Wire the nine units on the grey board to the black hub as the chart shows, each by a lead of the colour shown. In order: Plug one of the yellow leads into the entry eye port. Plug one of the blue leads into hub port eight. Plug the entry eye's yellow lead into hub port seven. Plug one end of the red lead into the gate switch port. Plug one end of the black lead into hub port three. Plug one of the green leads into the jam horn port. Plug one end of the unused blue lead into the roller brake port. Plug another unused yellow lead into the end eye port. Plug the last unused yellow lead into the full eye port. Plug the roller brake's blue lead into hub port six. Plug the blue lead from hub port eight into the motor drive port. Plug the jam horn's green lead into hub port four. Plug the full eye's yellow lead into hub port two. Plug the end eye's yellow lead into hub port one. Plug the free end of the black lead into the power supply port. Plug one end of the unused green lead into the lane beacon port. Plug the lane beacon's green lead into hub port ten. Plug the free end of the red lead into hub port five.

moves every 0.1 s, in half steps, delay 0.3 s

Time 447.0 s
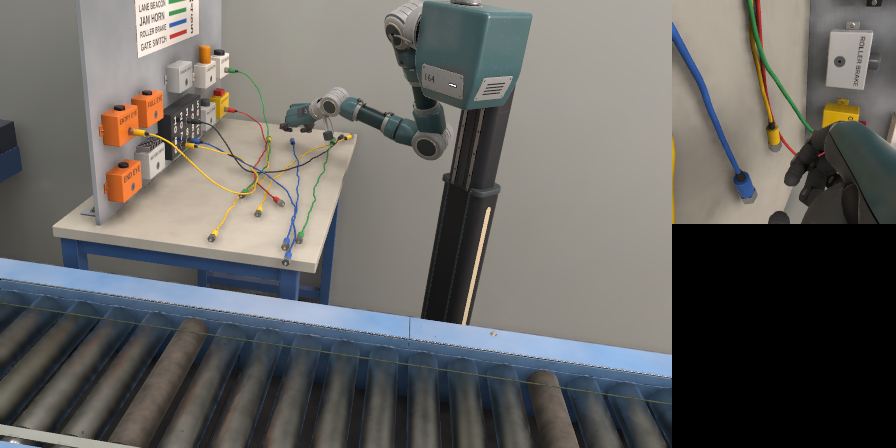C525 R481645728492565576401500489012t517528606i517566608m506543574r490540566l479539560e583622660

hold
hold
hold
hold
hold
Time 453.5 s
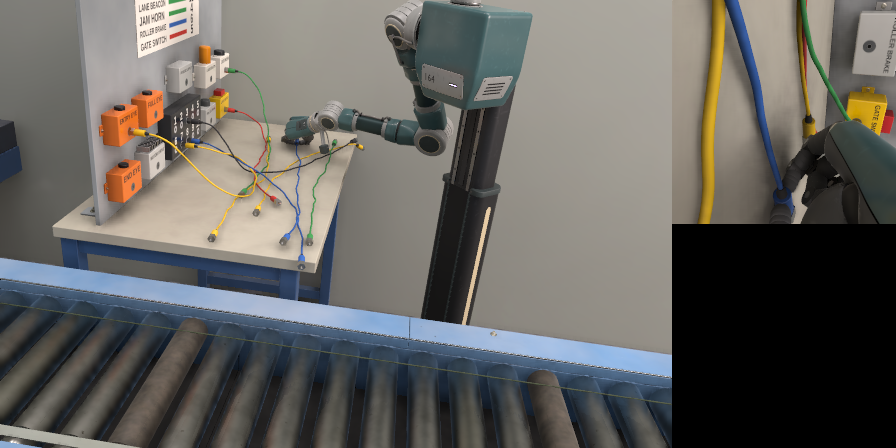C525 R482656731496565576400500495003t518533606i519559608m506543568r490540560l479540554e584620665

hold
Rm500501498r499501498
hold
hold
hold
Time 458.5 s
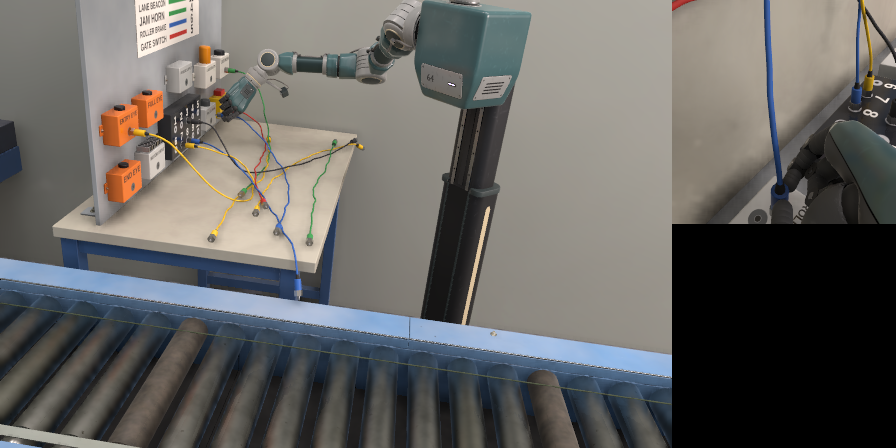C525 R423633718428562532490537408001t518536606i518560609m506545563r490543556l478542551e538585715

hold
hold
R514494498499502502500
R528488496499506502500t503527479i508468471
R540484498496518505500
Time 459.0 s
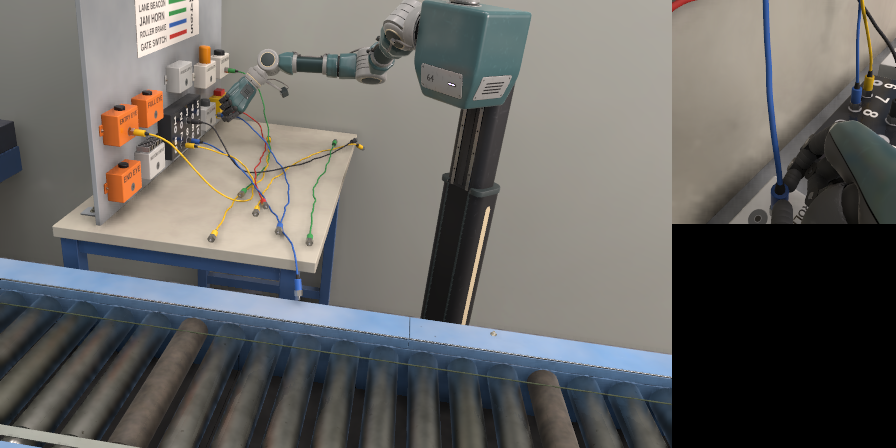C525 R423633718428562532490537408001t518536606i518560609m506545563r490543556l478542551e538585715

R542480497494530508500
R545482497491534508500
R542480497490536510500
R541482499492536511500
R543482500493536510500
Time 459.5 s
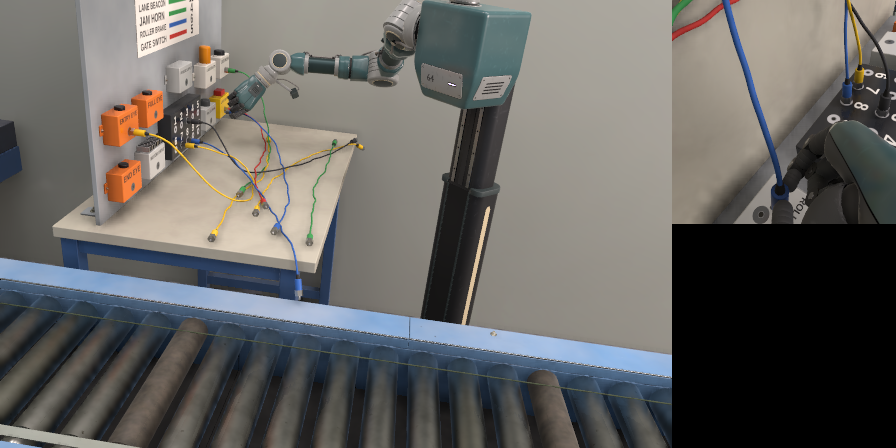C525 R432630718432560542472532409001t517536606i518560609m506545563r490543556l478542551e551587715

R544482501491536508500
R544482501491536508500
R545484504491536508500
R548484506491536508500
R550486508491536508500
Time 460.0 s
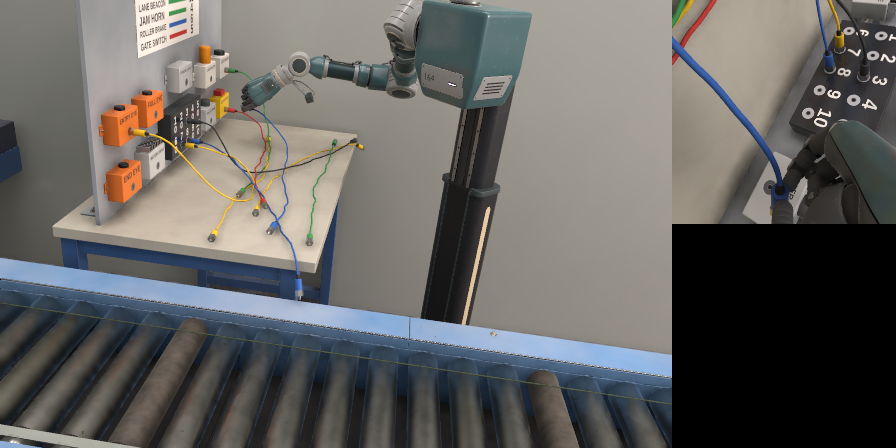C525 R444625719443559557442521421001t517536606i518560609m506545563r490543556l478542551e565595709

R552490512492536507500
R555494514492536507500
R559496518492536507500
R564504519494536505500
R568516519494538505500
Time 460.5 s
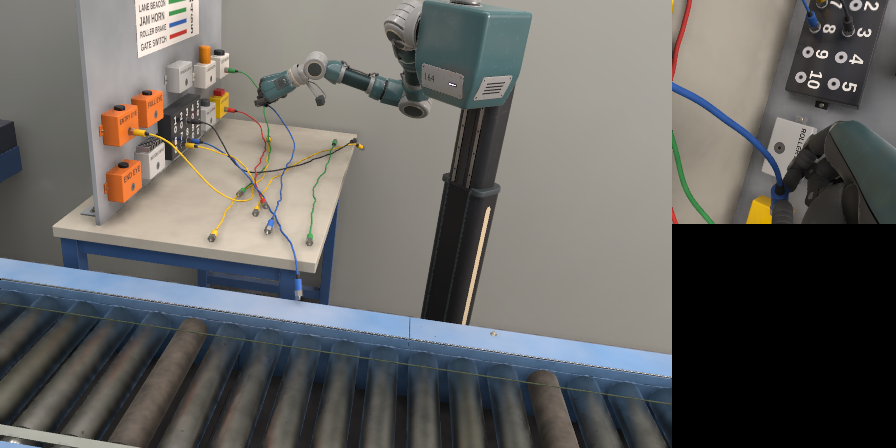C525 R458622723459561568419511442001t517536606i518560609m506545563r490543556l478542551e575605697

R565538517495538506500
R559558515496538505500
R546580512496536505500
R532594507496536505500e488544410
R520604503498532503500e490528437
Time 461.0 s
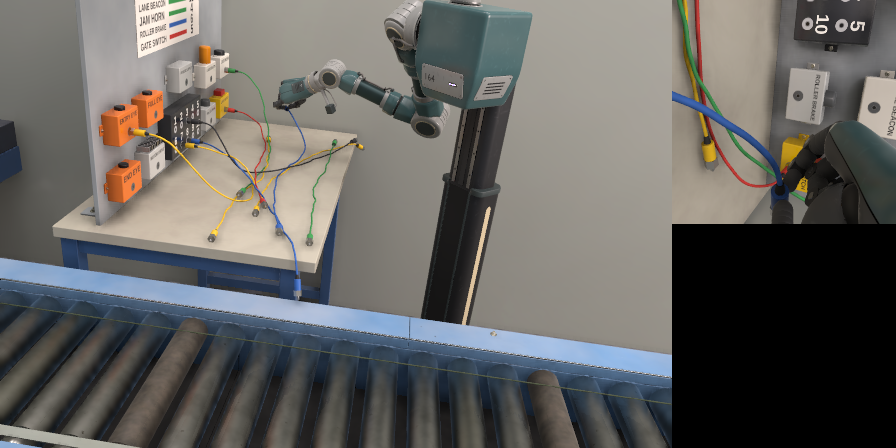C525 R475629729480564574404503472001t517536606i518560609m506545563r490543556l478542551e584615678

R513600500499524502500e494512468
R507574500502512501500e500502493
R504542498e500500503
R501516498e501498506
Re499498504
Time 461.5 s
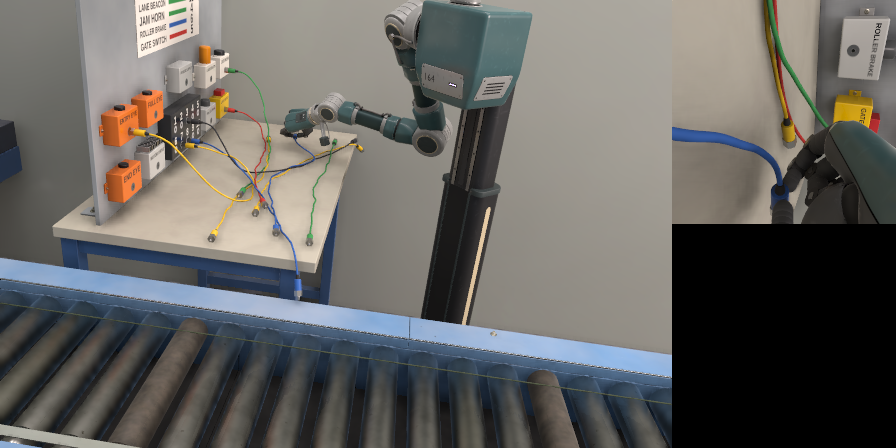C525 R481654730496565575400500495001t517536606i518560609m506545563r490543556l478542551e583621664

R501506498
Rt507526480i508468470
hold
Rt504517490i505477485
Rt501503498i501495498
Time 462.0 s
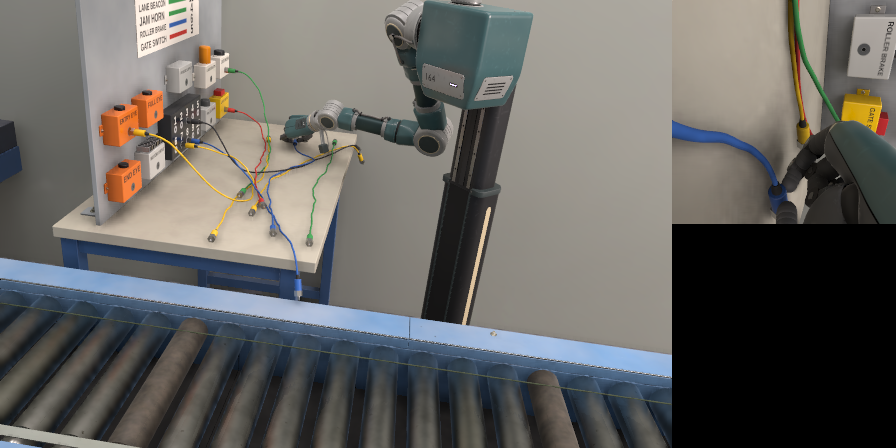C525 R481655730495565576400499495000t514537606i518560609m506545563r490543556l478542551e583620665

Rt500499500i500501500
Rt500499500i500502500
Rt500498500i499503500
Rt500498500i499503500
Rt501492500i499507499m500499503r500499502l500499502
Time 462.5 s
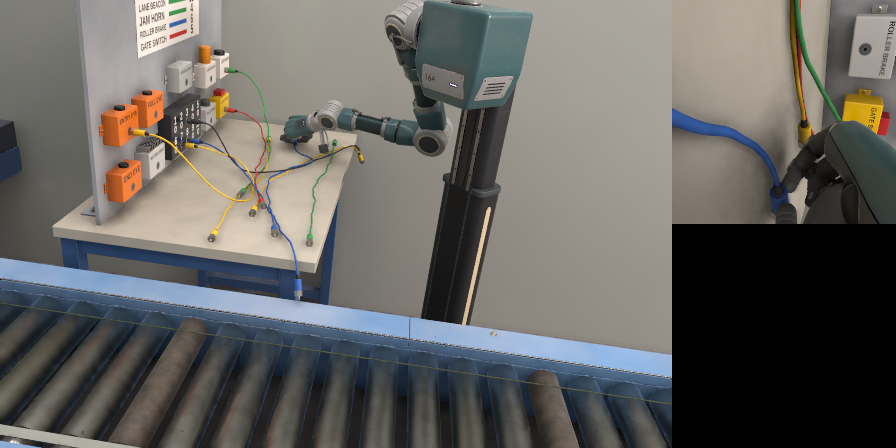C525 R481656730496565576400500495003t514535606i518561609m506545563r490543556l478542551e583620665

Rt502491500m500498507r500497504l501498503
Rm500498507r500498506l501498506
Rt502497501i500501500m500499507r500499504l500500504
Rm500500505l500500503
Rt501500500r500500502l500500502
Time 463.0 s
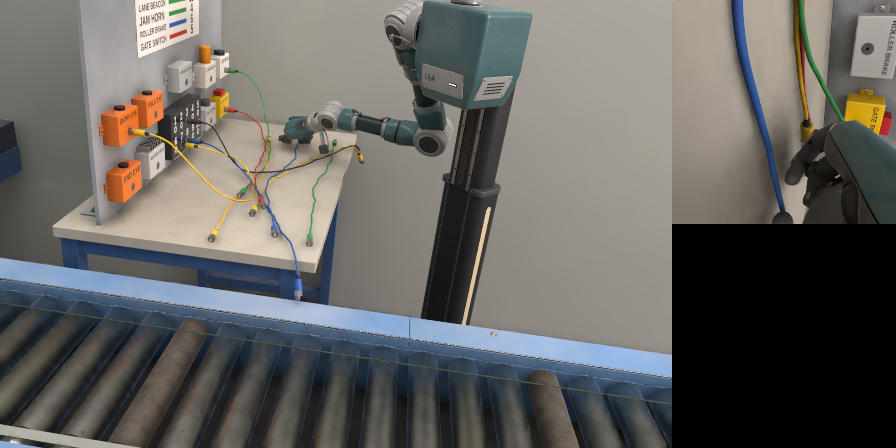C525 R481656730496565576400500495015t515526606i517568608m506543569r490540560l478540555e583620664

Rm500501502r500500502
Rr500500502
R501494498r500500502l501500501
R501484496r500500502e503496515
R500468493e509488527
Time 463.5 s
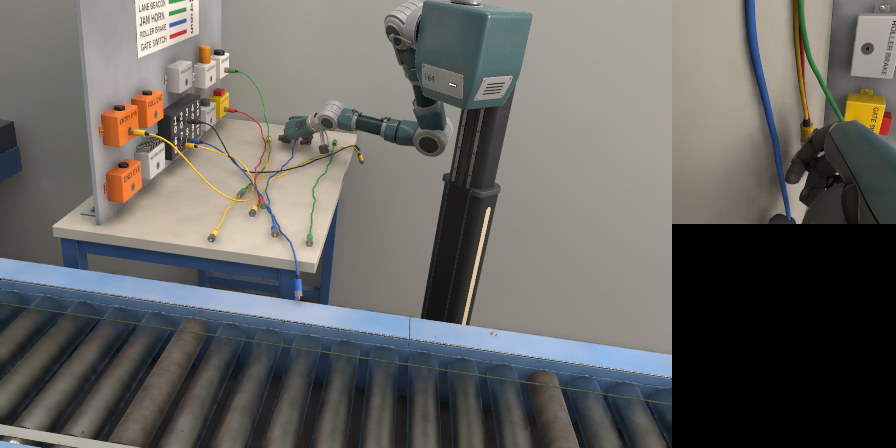C525 R481656730496565576400500495015t517526606i517568608m506544574r490540564l478540558e583620664

R499446484l500499501e511484531
R500442480e509488522
R501464486e502494511
R500488493e498498506
hold
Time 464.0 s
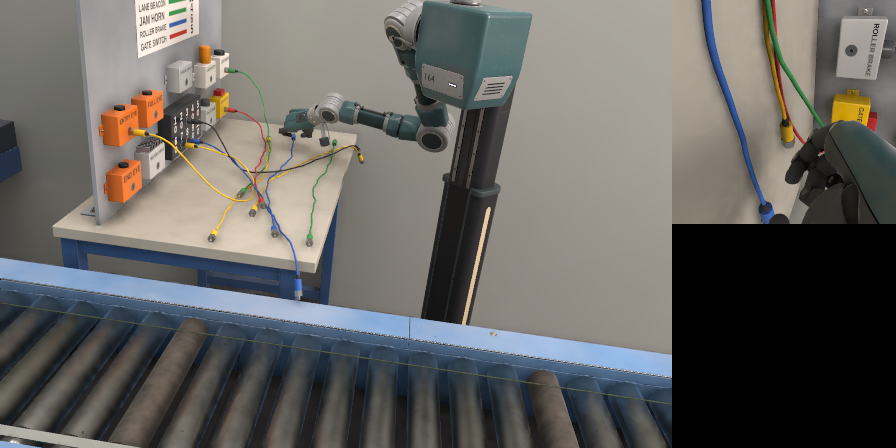C525 R481646728496565576400500495015t517526606i517568608m506544574r490540566l479539560e586618669

hold
hold
hold
hold
hold
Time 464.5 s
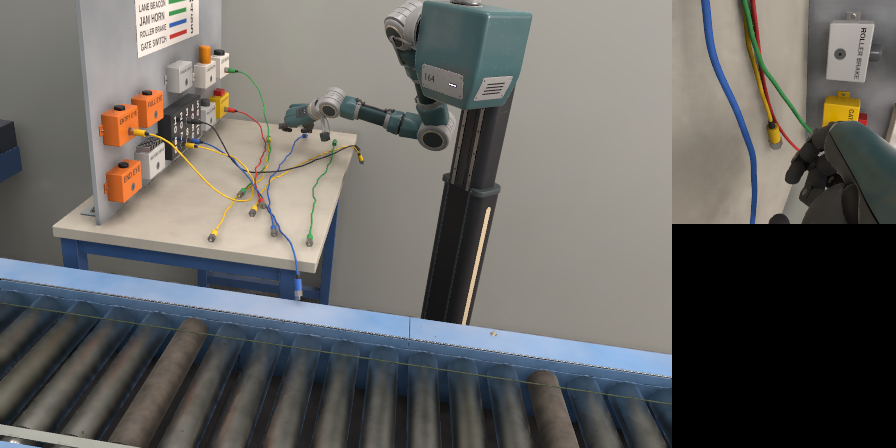C525 R481645727496565576400500495015t517526606i517568608m506544574r490540566l478539560e586618670

hold
hold
hold
hold
hold
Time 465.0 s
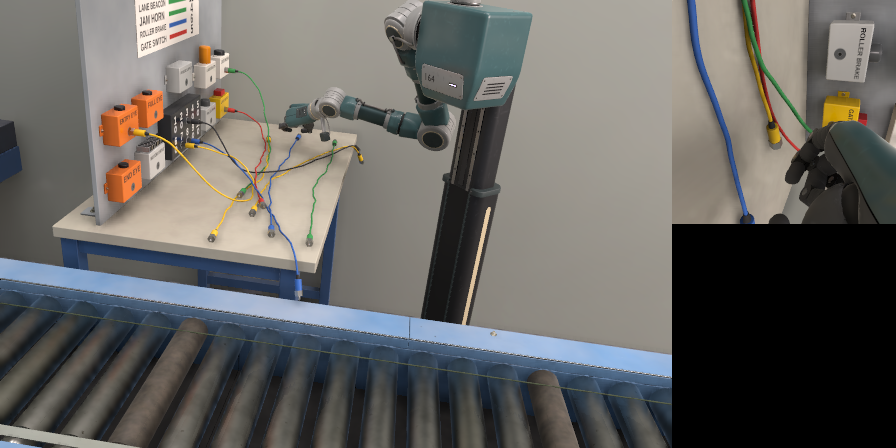C525 R481645727496565576400500495015t517526606i517568608m506544574r490540566l478539560e586618670

hold
hold
hold
hold
hold
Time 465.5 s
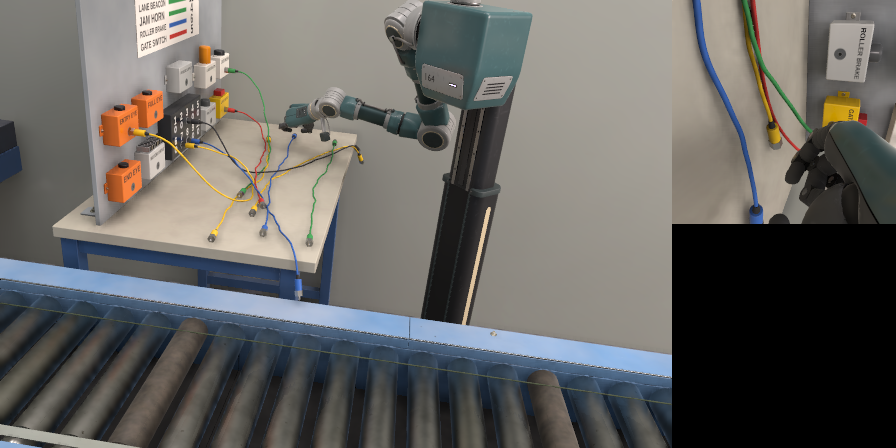C525 R481645727496565576400500495015t517526606i517568608m506544574r490540566l478539560e586618670

hold
hold
hold
hold
hold
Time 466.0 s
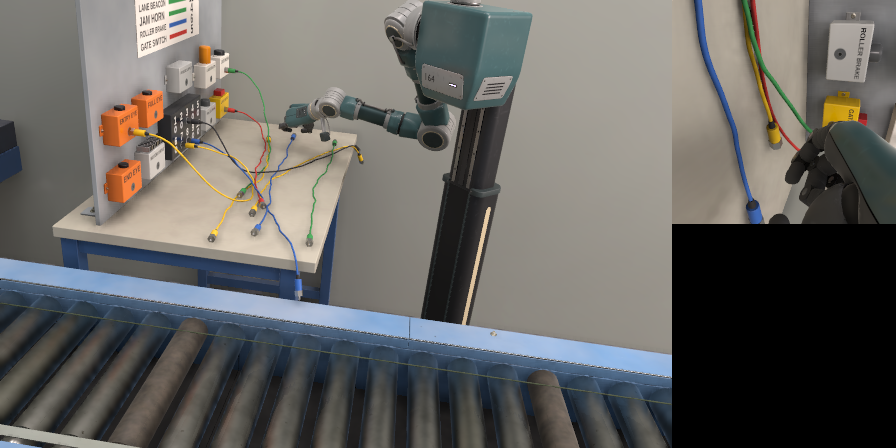C525 R481645727496565576400500495015t517526606i517568608m506544574r490540566l478539560e586618670

hold
hold
hold
hold
hold
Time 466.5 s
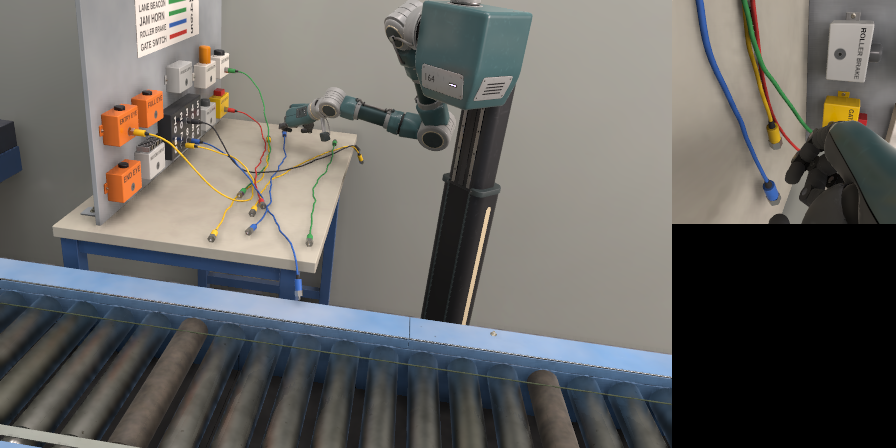C525 R481645727496565576400500495015t517526606i517568608m506544574r490540566l478539560e586618670

hold
hold
hold
hold
hold
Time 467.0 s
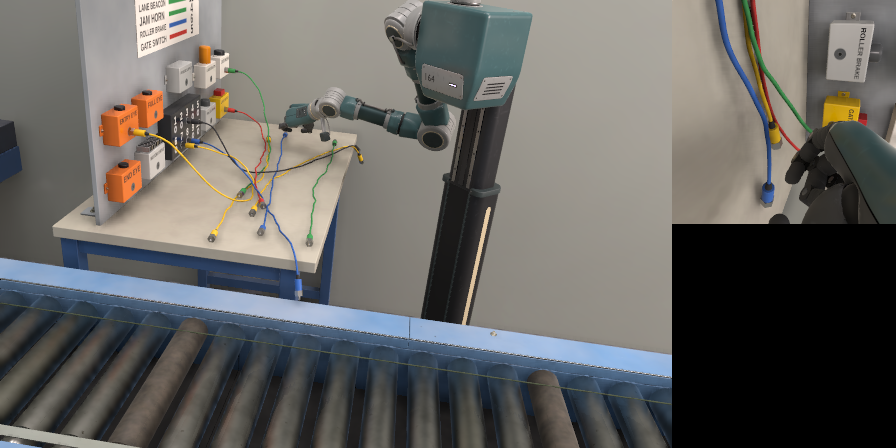C525 R481645727496565576400500495015t517526606i517568608m506544574r490540566l478539560e586618670

hold
hold
hold
hold
hold
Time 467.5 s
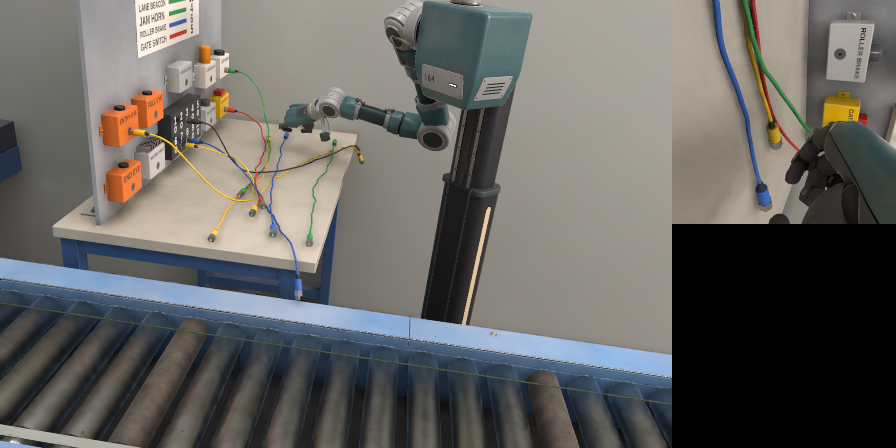C525 R481645727496565576400500495015t517526606i517568608m506544574r490540566l478539560e586618670

hold
hold
hold
hold
hold
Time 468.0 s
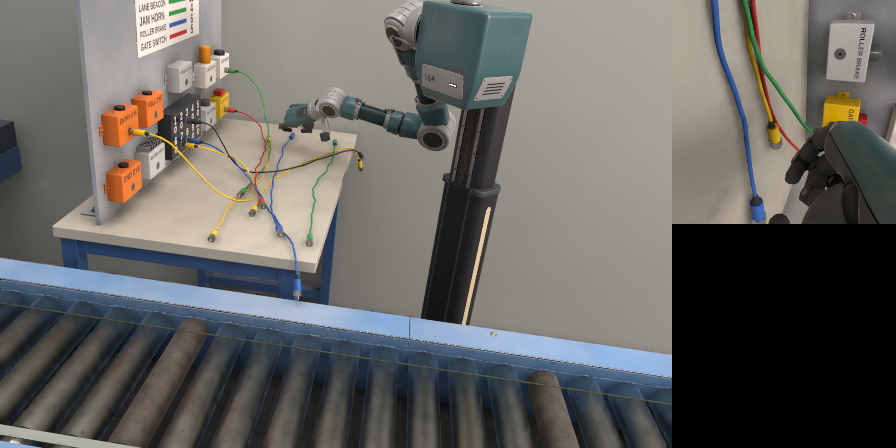C525 R481645727496565576400500495015t517526606i517568608m506544574r490540566l478539560e586618670

hold
hold
hold
hold
hold
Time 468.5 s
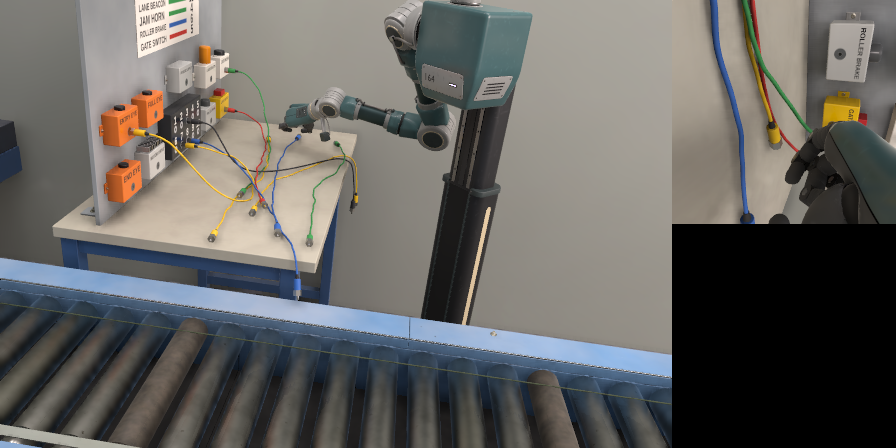C525 R481645727496565576400500495015t517526606i517568608m506544574r490540566l478539560e586618670

hold
hold
hold
hold
hold
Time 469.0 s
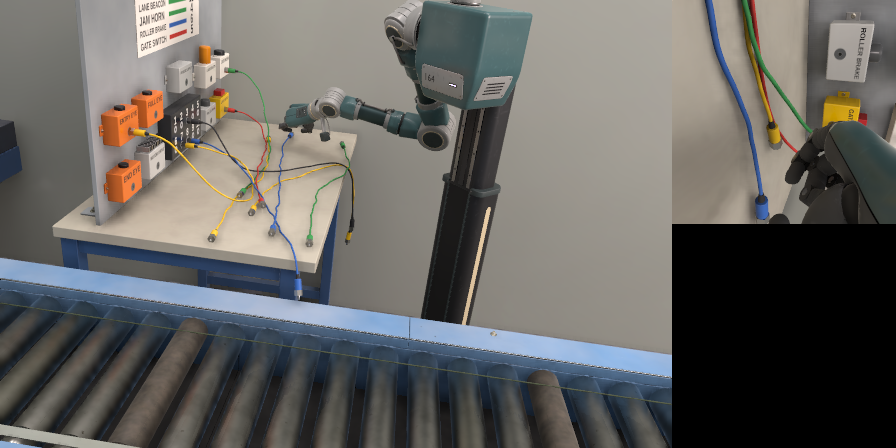C525 R481645727496565576400500495015t517526606i517568608m506544574r490540566l478539560e586618670

hold
hold
hold
hold
hold
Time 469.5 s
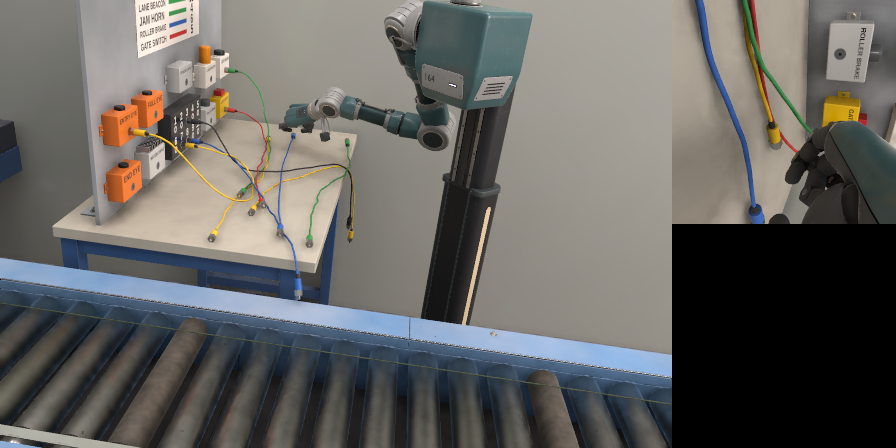C525 R481645727496565576400500495015t517526606i517568608m506544574r490540566l478539560e586618670

hold
hold
hold
hold
hold
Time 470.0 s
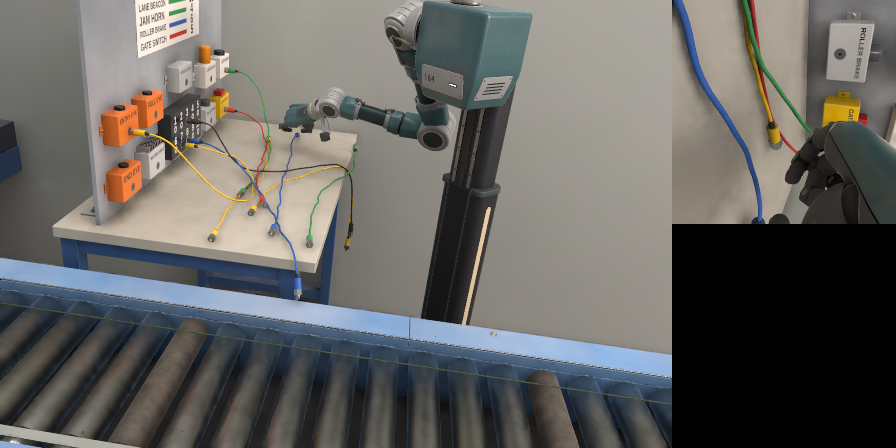C525 R481645727496565576400500495015t517526606i517568608m506544574r490540566l478539560e586618670

hold
hold
hold
hold
hold
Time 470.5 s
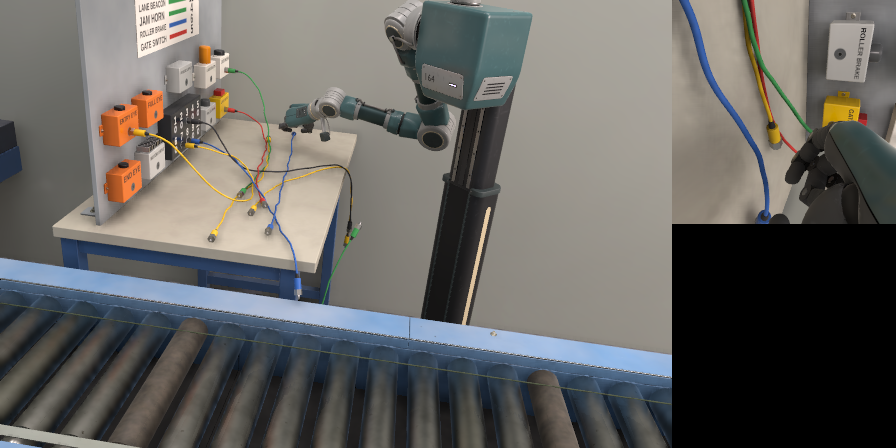C525 R481645727496565576400500495015t517526606i517568608m506544574r490540566l478539560e586618670

hold
hold
hold
hold
hold
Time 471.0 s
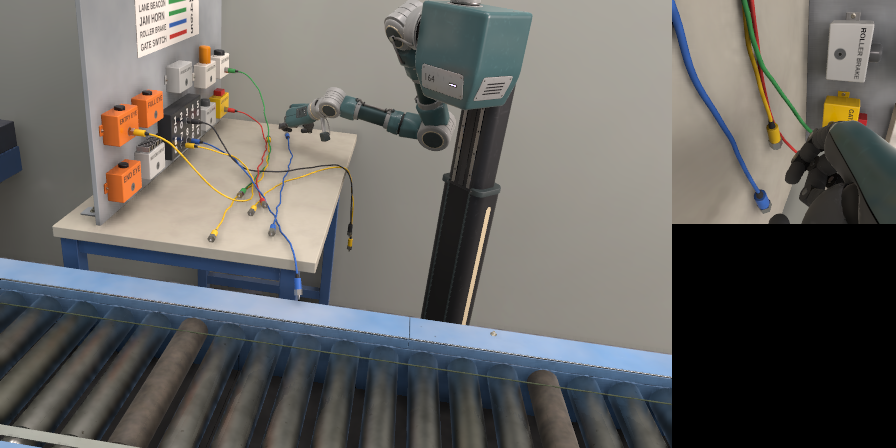C525 R481645727496565576400500495015t517526606i517568608m506544574r490540566l478539560e586618670

hold
hold
hold
hold
hold
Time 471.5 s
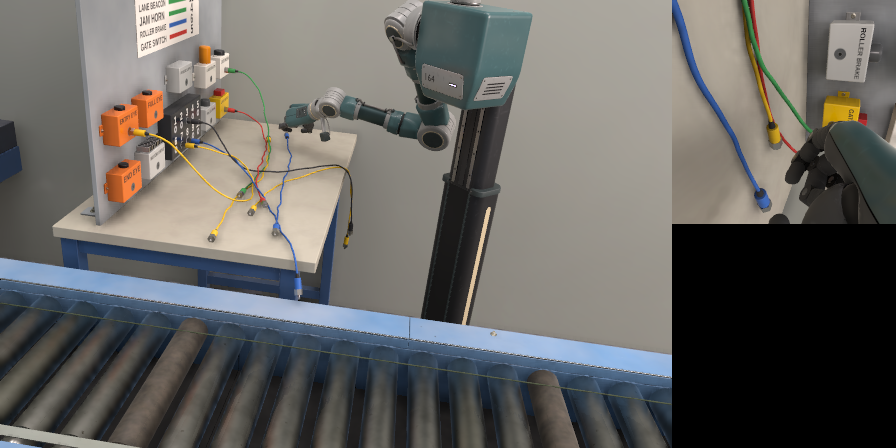C525 R481645727496565576400500495015t517526606i517568608m506544574r490540566l478539560e586618670

hold
hold
hold
hold
R490494513497500498500i500499499
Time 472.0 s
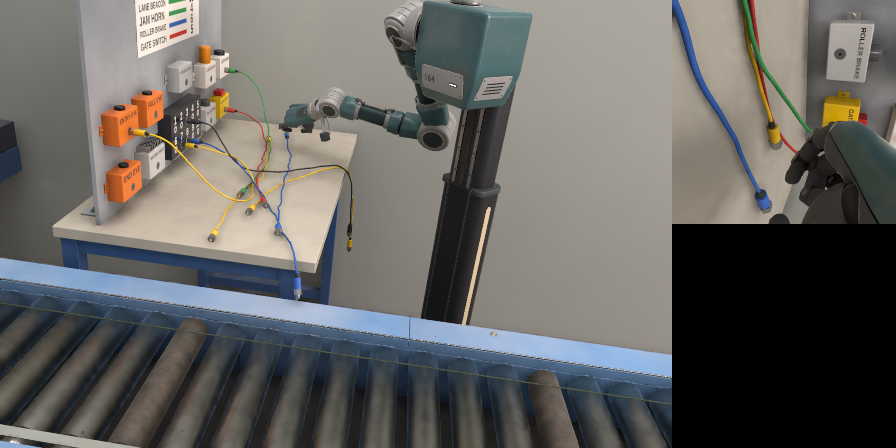C525 R481645727496565576400500495015t517526606i517568608m506544574r490540566l478539560e586618670

R478492529495496496500t501504499i501495498m500500499r500500499l501500499
R466494547495492496500t500502500i500498500m500500501r500499500
R464498558496488499500t501505499i501495499m500500499r500500499
R472502554502488501500t500499501i500501501m500500501r500500501
R482506539506490505500
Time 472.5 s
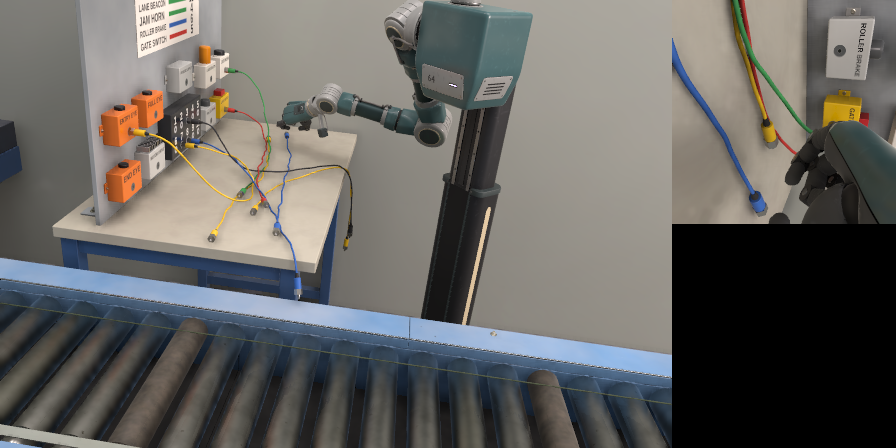C525 R477644733495567574400502492012t517528606i518565607m506544574r490540566l479539559e583615678

R493506520l500500501
hold
hold
hold
hold
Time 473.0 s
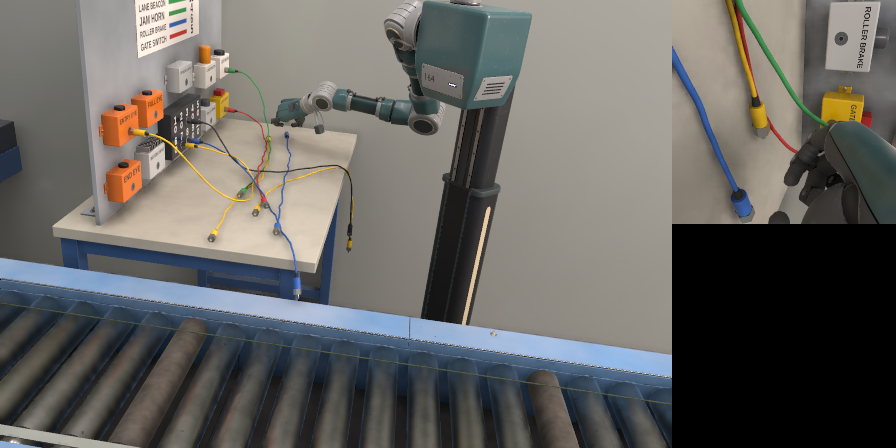C525 R472645742489566575401500485013t517527607i518566608m506544575r490540567l479539560e580611686

hold
hold
hold
hold
hold
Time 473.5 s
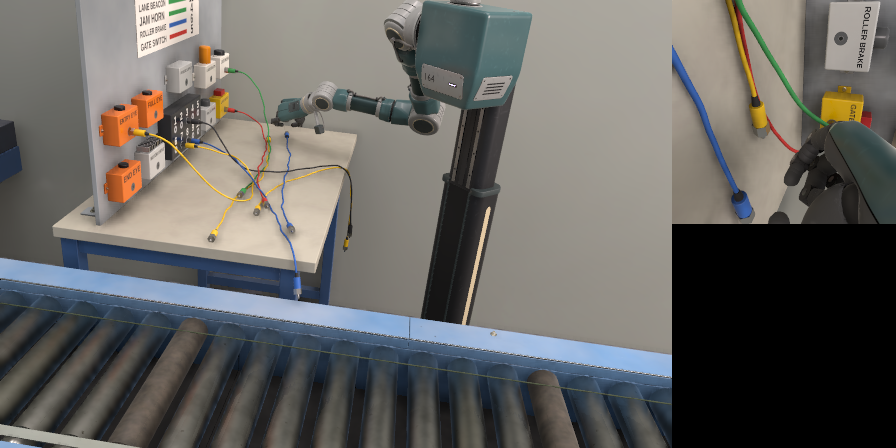C525 R473645742489566575401500486013t517527607i518566608m506544575r490540567l479539560e580611686

hold
hold
hold
hold
hold
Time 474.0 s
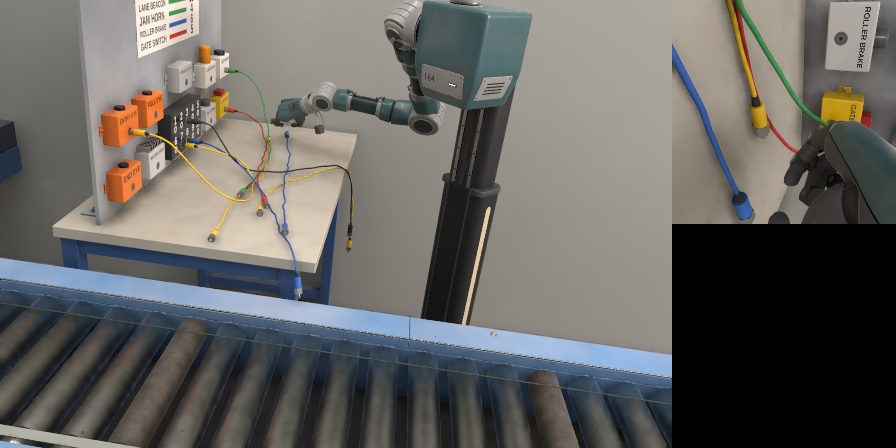C525 R473645742489566575401500486013t517527607i518566608m506544575r490540567l479539560e580611686

hold
hold
R496530522500504500500
R494558544500508500500
R495560536500508500500
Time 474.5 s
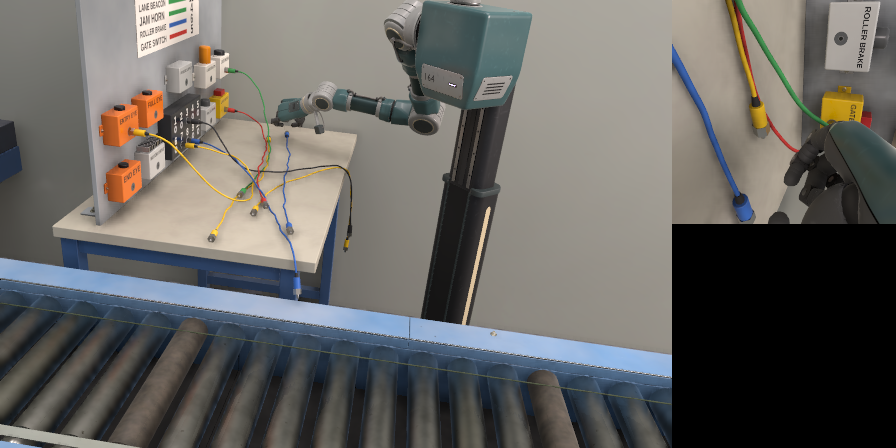C525 R473645742489566575401500486013t517527607i518566608m506544575r490540567l479539560e580612686

R497540513
R500520497
R502506497
hold
hold
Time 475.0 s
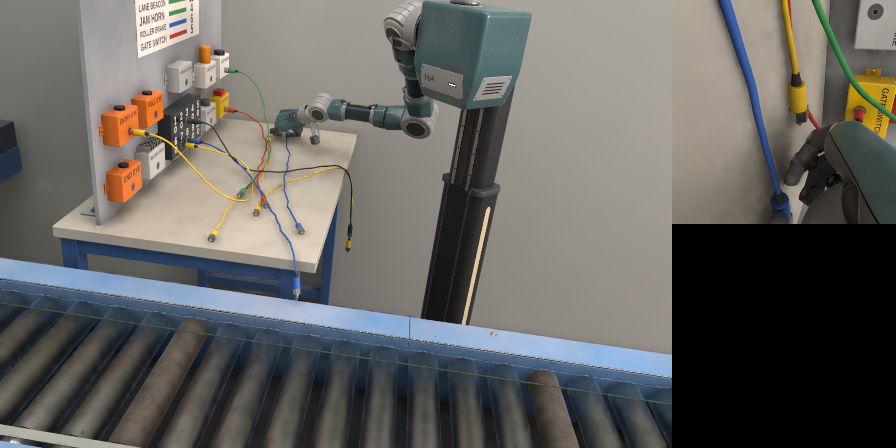C525 R472657749492566575400500490013t517527607i518566608m506544575r490540567l479539560e575614685

Ri499500500
hold
hold
Rt501500500
Ri500501500
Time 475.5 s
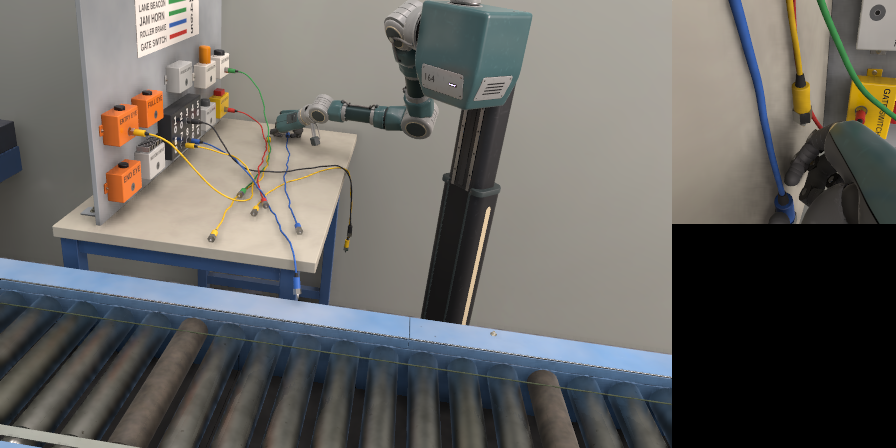C525 R472657749492566575401500490013t517527606i517566608m506544575r490540567l479539560e575614685

hold
hold
hold
hold
R503498500t501503500i500497500
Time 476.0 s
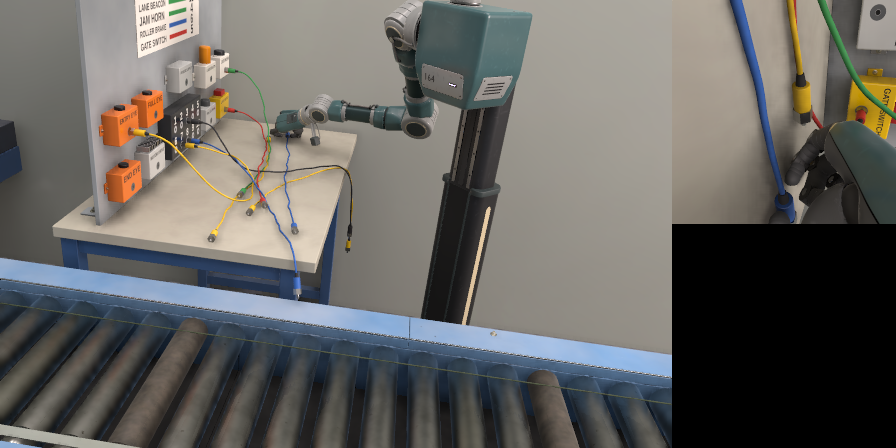C525 R472657749492566575401500490013t517527606i517567608m506544575r490540567l479539560e575614685

R506498502t500505500i500495500
hold
R503498500i501495500
Ri500495500
Rt500501500i500495500
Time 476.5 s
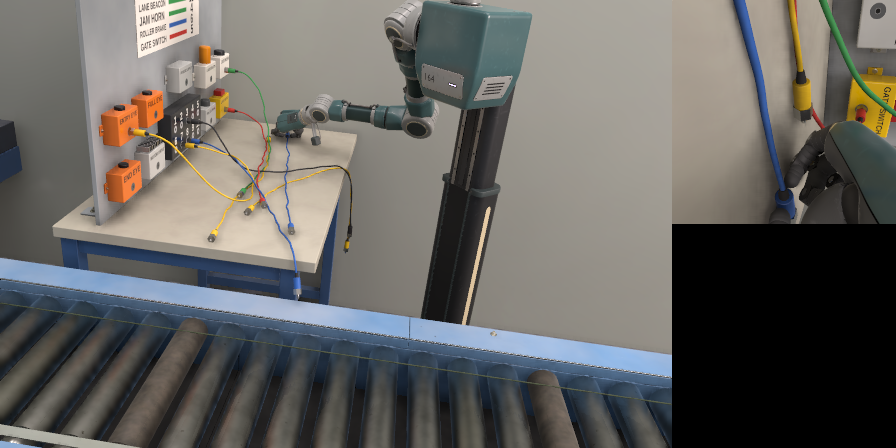C525 R473657749492566575401500490007t517531606i518563608m506544575r490540567l479539560e576614685

Rt500499500i500499500
Rt501503498i501497498m500500498r500500498l500500499
Rt501508496i501493496m500500497r500500497l501500497
Rt501511495i502490494m500500497
Rt501506497i501494496m500500497r500500497l501501497
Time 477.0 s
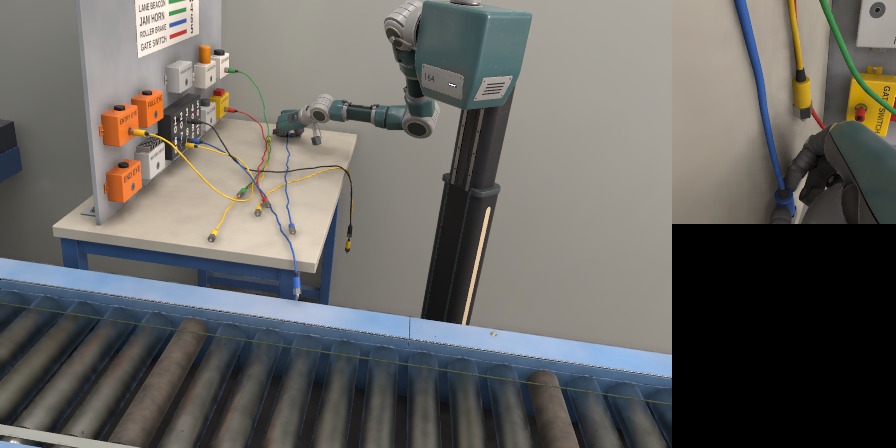C525 R473657749492566575401500490005t517532606i518559608m506544574r490540566l479539560e576614685

Rt500504498i501495498m500500497r500500497l501500497
Rm500500497r500500497
Rm500500497r500500497l500500498
Rt500504498i501494498m500500497r500500497l500500498
hold
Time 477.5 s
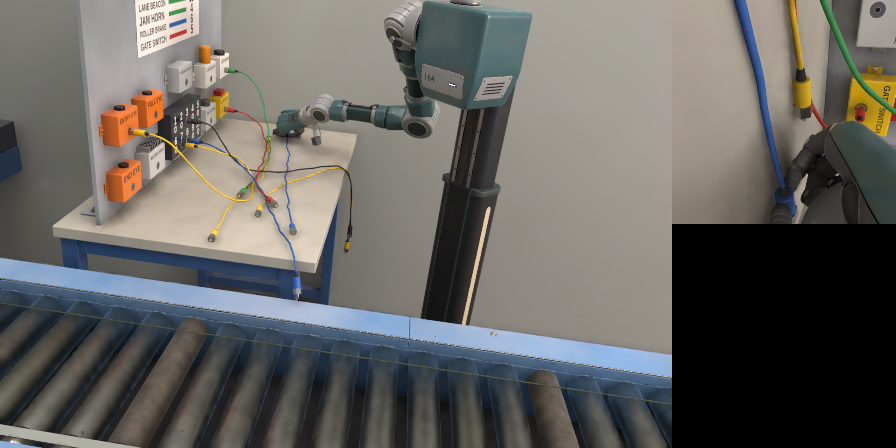C525 R473657749492566575401500490003t518533606i518559608m506544569r490540561l480539555e576614685

Rm500500497r500501497l500501498
R498488496t501509496i502490495r500501499l500501499
R496472495t502514493i503486492m500501498
R489448492501492496500t502515492i503485491r499501499l500501499
R483428487497482488500t501516492i503484491m500501499
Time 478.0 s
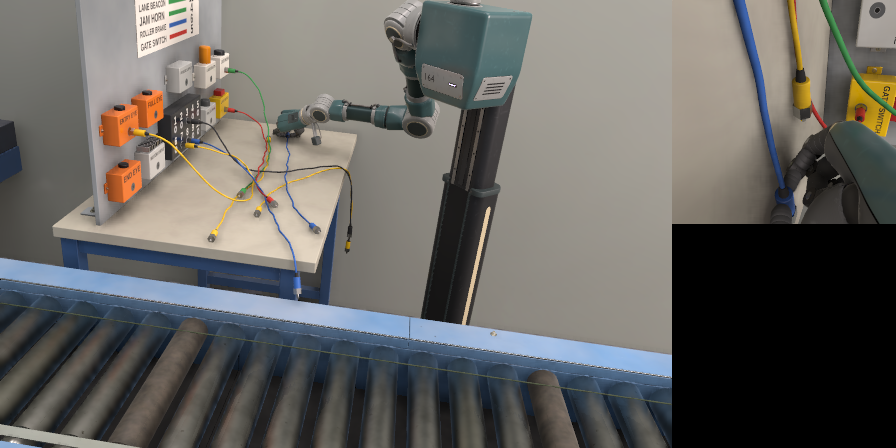C525 R473656749492566575400500490003t518533606i519559608m507544565r490540558l479540552e576614685

R472420481493472482500t501518490i503483490l500501499
R463422476492468481500m500500499r500501499l500501499
R453432469492466484500i502483489e466428577
R445438463494466485500t503520488i502480486r500502499e454460548
R442448458494464488500t504515492i502484489e447484527
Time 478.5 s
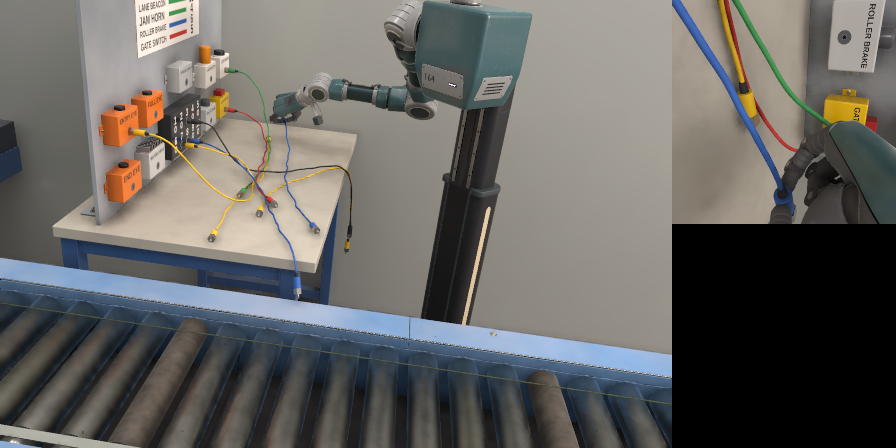C525 R467639746487569571404510473003t517534606i520558609m506545563r490541557l478541551e577599703

R444458455497462490500t504515492i502484489e449480527
R451470455499462494500t504518489i503481487e456484522
R456478456501462496500t503522486i505479485e459494511
R461488455502464497500t503525483i505477482e466494509
R467496455504464498500t503521487i504480485m500501499r500501499e473486512
